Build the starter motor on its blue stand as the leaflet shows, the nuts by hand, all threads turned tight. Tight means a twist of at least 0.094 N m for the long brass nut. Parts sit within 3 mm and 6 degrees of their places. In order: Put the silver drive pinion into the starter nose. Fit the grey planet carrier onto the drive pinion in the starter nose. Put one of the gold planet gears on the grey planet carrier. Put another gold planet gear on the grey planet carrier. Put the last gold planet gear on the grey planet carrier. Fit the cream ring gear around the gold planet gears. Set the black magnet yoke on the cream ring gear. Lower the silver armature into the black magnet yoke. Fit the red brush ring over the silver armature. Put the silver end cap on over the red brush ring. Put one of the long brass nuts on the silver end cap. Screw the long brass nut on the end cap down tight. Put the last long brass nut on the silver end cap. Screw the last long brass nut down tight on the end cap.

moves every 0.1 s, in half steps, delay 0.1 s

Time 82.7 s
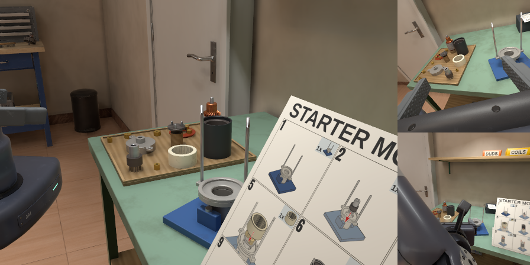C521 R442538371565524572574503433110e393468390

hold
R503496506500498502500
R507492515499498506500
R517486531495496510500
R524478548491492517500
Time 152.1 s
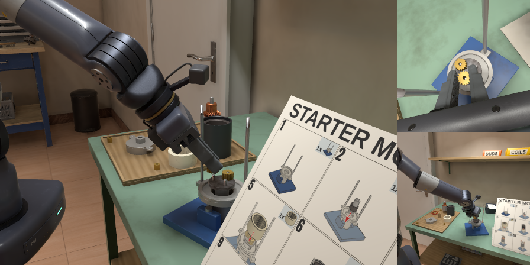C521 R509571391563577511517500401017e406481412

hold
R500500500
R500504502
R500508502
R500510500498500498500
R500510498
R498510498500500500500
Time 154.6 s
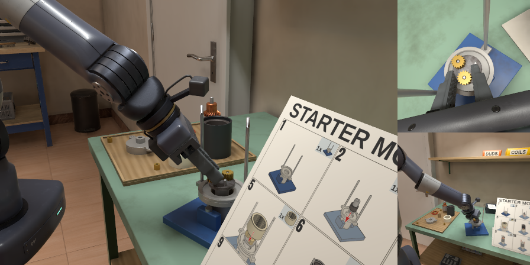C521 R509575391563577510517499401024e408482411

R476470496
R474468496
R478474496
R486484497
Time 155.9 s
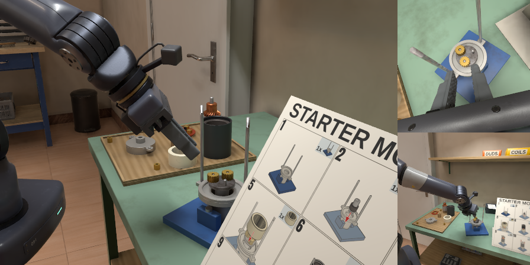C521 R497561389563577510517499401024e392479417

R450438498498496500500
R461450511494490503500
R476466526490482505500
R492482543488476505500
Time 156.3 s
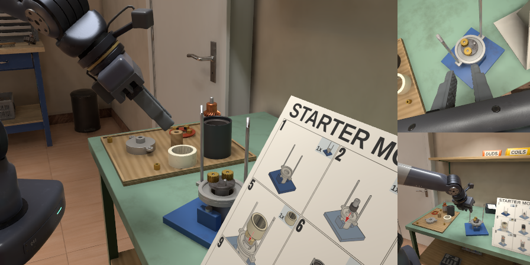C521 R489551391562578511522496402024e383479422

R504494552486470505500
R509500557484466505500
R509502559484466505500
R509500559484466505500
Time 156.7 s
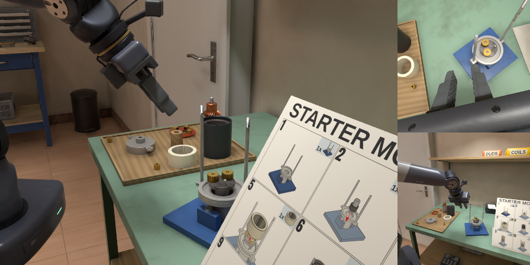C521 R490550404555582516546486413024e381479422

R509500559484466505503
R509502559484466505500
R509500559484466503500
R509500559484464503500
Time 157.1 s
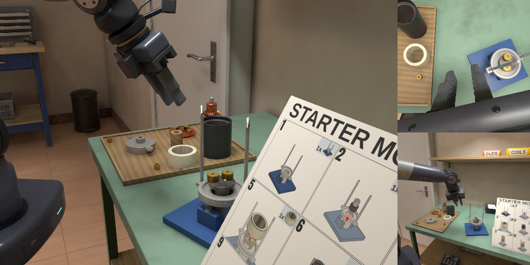C521 R492550417547586519568478430024e384479420

R509500557486464503500
R509502557486466503500
R509500559486466503500
R509500557486466503500
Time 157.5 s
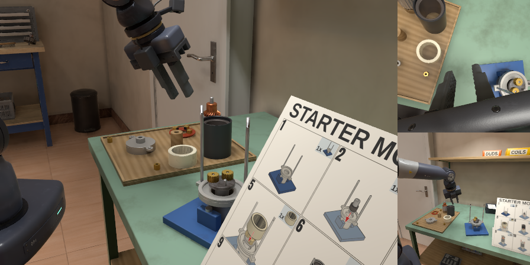C521 R494550429541589520582474450027e387479420

R509500557486466501500
R509500557486466501500
R509500557486466503503
R509500557486466503500
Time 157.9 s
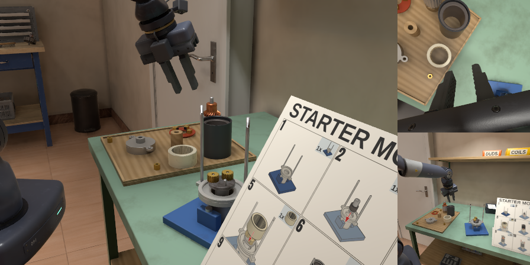C521 R496550443533592519593471479029e395479421

R509500557486466501500
R509500557486466501500
R509500557486466501500
R509500557486468501500
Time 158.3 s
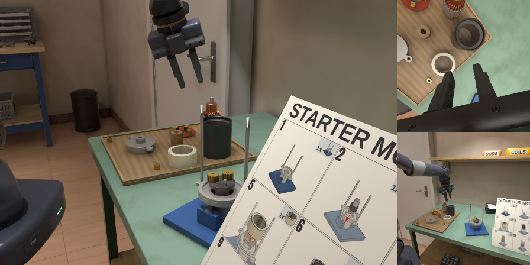C521 R498550454528595517596471503030e401480423

R509500555488468501500
R511500555488468501500
R509502555488468503500
R509506555486468503500
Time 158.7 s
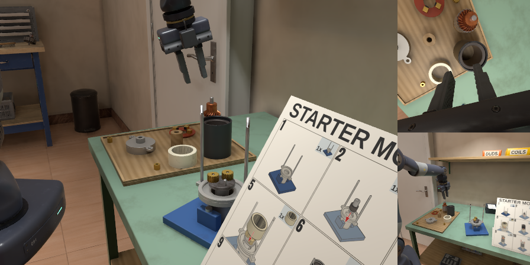C521 R500550467523596513592474529030e408482427

R509514555486468501503
R509524553486466501500
R508532551486466503500
R510538551486468503500
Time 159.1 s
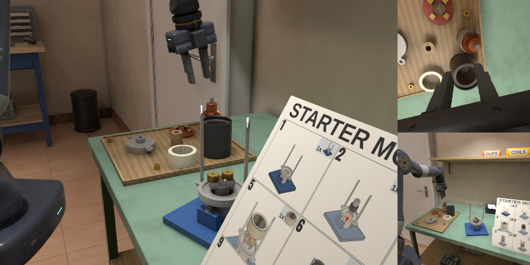C521 R502554479518598507582481554033e417485434

R510540551486468503500
R508542551486466503500
R508542551486466503500
R508542549488468503500
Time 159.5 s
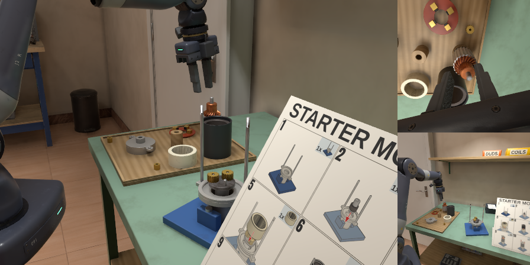C521 R505564491515599500566490574033e426491443

R508544545488472503500
R507552538490476503500
R506560528492482501500
R501564516496488500500
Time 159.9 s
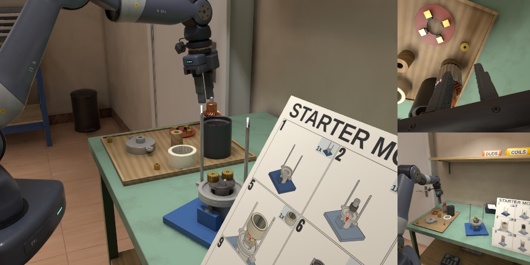C521 R507576501513599494549499587033e434500454

R499562506
R500548500
R500530498500500500500
R498514498
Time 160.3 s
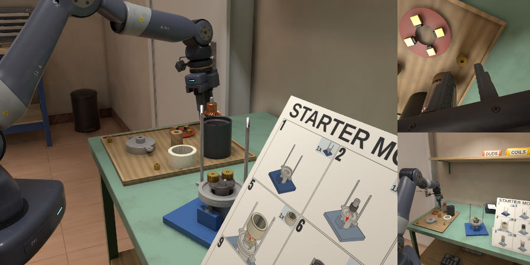C521 R507587502513599493546500589033e437502457

R498502498
hold
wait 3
R498496496
hold
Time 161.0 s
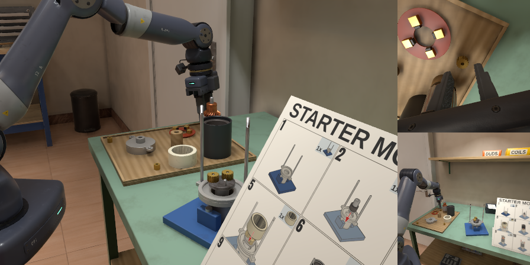C521 R507588502513599493546500589033e437503457

hold
hold
R500504498
R500510498
R498518498
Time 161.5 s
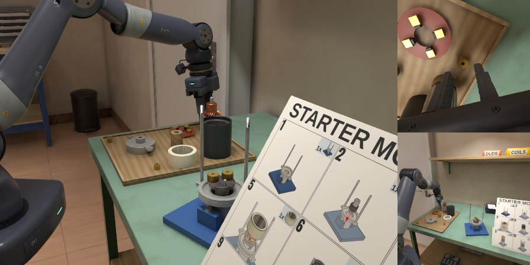C521 R507588502513599493546500589033e437502457

R498524498500500500497
R498526498
R498522500500500500497
R498512500
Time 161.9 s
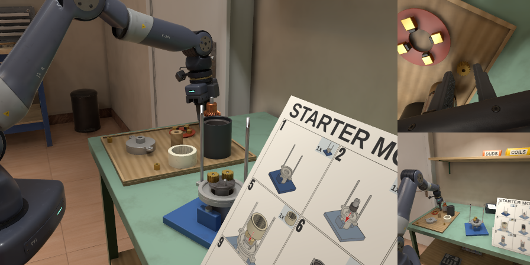C521 R507594502512599493546500589028e438504458

R500506498
hold
hold
R498498498502500498472
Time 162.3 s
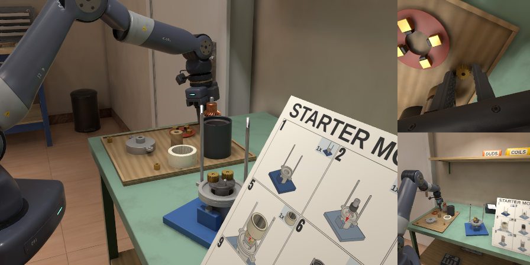C521 R507595502512599493546500589028e438505458

hold
R498498498500500500500
hold
hold
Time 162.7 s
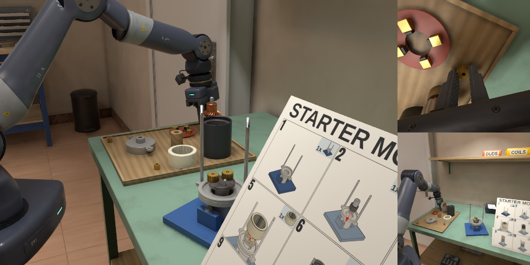C521 R507595502513599494546500589018e438504458

hold
R498490498
R498478498
R498462498
R500448498
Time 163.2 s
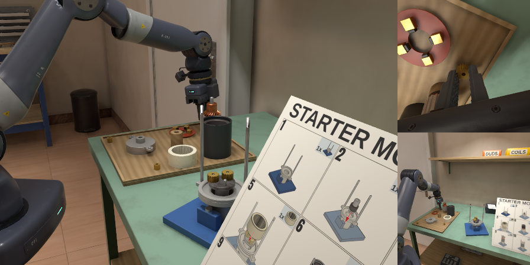C521 R507591502513599494546500589018e437503457

R500438500
R500430498
R501428492
R507428485500502500500
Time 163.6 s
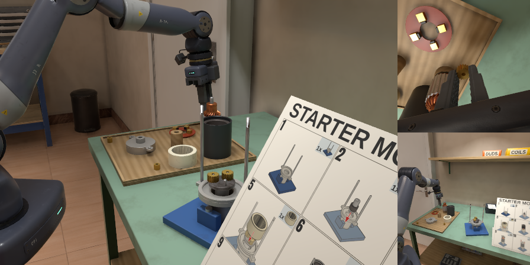C521 R507579502513599494546499589018e435501455

R518428470500506500500
R528430455500510500500
R537432441500512500500
R538438430500514500500
